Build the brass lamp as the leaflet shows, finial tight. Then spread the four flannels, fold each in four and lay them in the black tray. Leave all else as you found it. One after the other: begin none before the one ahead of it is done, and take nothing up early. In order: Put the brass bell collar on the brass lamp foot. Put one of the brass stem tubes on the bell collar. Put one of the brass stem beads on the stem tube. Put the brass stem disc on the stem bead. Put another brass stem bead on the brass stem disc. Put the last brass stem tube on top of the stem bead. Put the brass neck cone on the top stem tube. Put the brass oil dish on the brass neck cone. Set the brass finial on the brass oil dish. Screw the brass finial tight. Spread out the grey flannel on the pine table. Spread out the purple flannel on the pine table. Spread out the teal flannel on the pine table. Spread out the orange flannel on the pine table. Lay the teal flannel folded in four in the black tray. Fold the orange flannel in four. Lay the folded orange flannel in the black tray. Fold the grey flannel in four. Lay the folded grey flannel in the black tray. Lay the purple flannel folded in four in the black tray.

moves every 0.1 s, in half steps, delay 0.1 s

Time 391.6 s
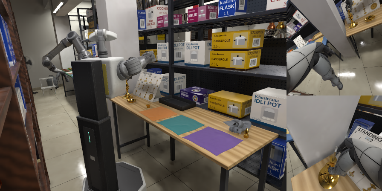C516 R447600749462591515540501592028t514520634i516581635m507547580r489544571e511533652 L296583684500600500445500416104t509510633i525388635m507387635r489387631e340482689

R532480483t499495500i500506500
R550472474t499492500i500509500e542476481
R561470463t499492500i500508500
R557480449499504503500i500505500
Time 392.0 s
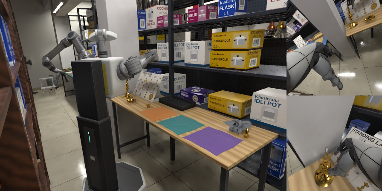C516 R457595744462591516540501592039t512513634i516589635m507547580r489544571e521528648 L296583684500600500445500416104t509510633i525388635m507387635r489387631e340482689

R550494437498506501500
R545506429500506500500
R543512425500506500500
R543514423500508500500
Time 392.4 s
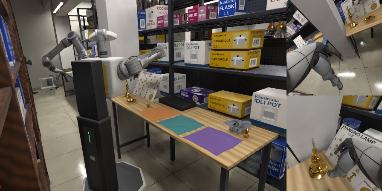C516 R467596730462591519545500589043t512510634i516591635m507547580r489544571e534522639 L296583684500600500445500416104t509510633i525388635m507387635r489387631e340482689

R541514424500508500500
R541516424499508498500
R541518424499508498500
R536522423498510501500
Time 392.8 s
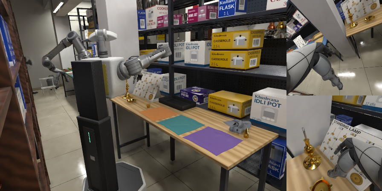C516 R476599714464591522550499586043t512510634i516591635m507547580r489544571e544521630 L296583684500600500445500416104t509510633i525388635m507387635r489387631e340482689

R534526424498510501500
R533530425499512498500
R530532424499512498500
R530532424498512501500
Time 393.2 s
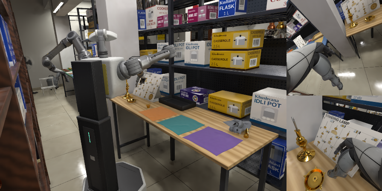C516 R483606698466591525558499582043t512510634i516591635m507547580r489544571e553524622 L296583684500600500445500416104t509510633i525388635m507387635r489387631e339482689

R531532425498514501500e526516473
R531532425499514498500
R531532425499512498500
R531532425500512500500
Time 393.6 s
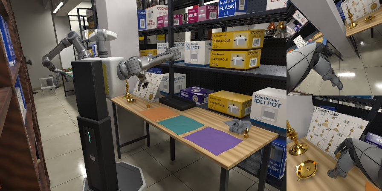C516 R490613682468591528566499576043t512510634i516591635m507547580r489544571e559528615 L296583684500600500445500416104t509510633i525388635m507387635r489387631e339482689

R531532425498512501500
R531532425498512501500
R531534425499514498500
R528538429499514498500
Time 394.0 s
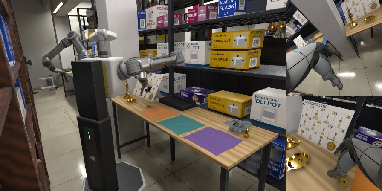C516 R497620666471591531573500569043t512510634i516591635m507547580r489544571e565535607 L296583684500600500445500416104t509510633i525388635m507387635r489387631e339482689

R525542432500514500500e516540474
R521550438500512500500
R518554448500512500500
R512548465500510500500
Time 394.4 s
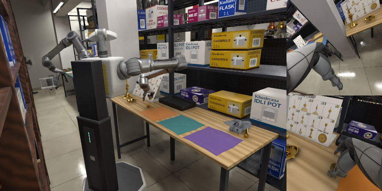C516 R502631653474590534579500561043t512510634i516591635m507547580r489544571e568546600 L296583684500600500445500416104t509510633i525388635m507387635r489387631e339482689

R506538478
R502520488499502498500
hold
hold
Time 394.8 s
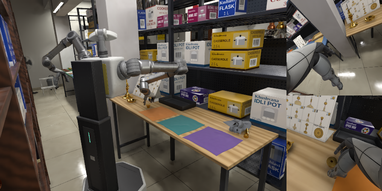C516 R503636651475591534580500559043t512510634i516591635m507547580r489544571e568551600 L296583684500600500445500416104t509510633i525388635m507387635r489387631e339482689

Re497494508
R499500498e489472532
Re477450556
R500498500e467440569
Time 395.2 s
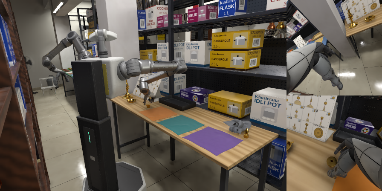C516 R503636651475591534580500560043t512510634i516591635m507547580r489544571e566546606 L296583684500600500445500416104t509510633i525388635m507387635r489387631e340482689

Re459434570
Re453438570
Re447444568
R501500497e451460556
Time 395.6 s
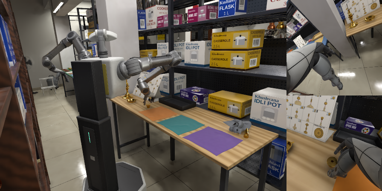C516 R503636651475590534580500560043t512510634i516591635m507547580r489544571e556533621 L296583684500600500445500416104t509510633i525388635m507387635r489387631e339482689

R501508497e474482532
R501514497e487504516
R500522496e489516515
R490530496499500503500e447502555
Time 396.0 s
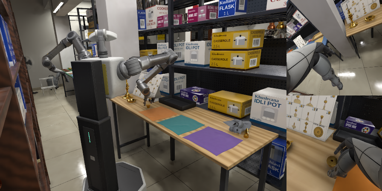C516 R503640651475591534580500559043t512510634i516591635m507547580r489544571e551533626 L296583684500600500445500416104t509510633i525388635m507387635r489387631e340482689

R490532496e360472618
R501522497499500498500e305458633
R507512502e324470598
R504506500e383490553
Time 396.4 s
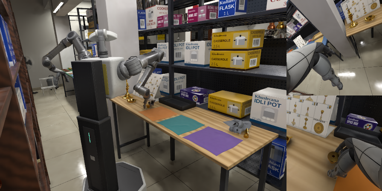C516 R502645651474590534580501560043t512510634i516591635m507547580r489544571e519527649 L296584685500600500445500416104t509510633i525388635m507387635r489387631e339482689

R505504496e440498524
Re481498507
hold
hold
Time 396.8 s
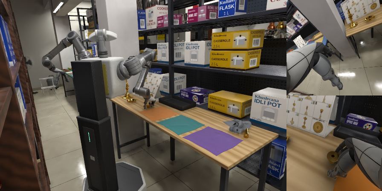C516 R503646651474591534580501559043t512510634i516591635m507547580r489544571e512527651 L297583684500600500445500416104t509510633i525388635m507387635r489387631e340482689

R497498499
hold
R499498498
hold
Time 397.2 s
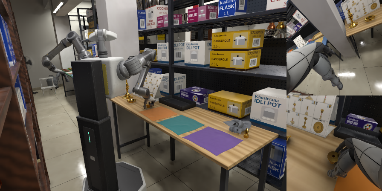C516 R502646651475591534580500560043t512510634i516591635m507547580r489544571e512527651 L296583684500600500445500416104t509510633i525388635m507387635r489387631e340482689

hold
R499500498
hold
Rt500502500i500498500
